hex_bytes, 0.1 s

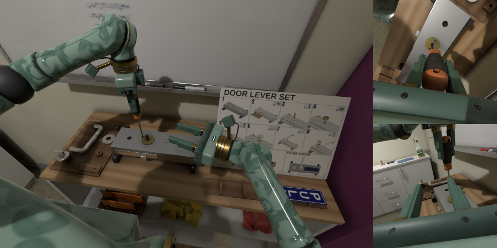R -23 361 338, -92 1 39, 39 -3 92, 44. L -164 341 442, 0 100 -3, -17 3 99, 32. Base. Camera 584, 1 69 72, 100 -1 0

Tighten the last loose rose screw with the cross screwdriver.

8008008008008008009AA8097F77FB7F37EE541FFF800800800
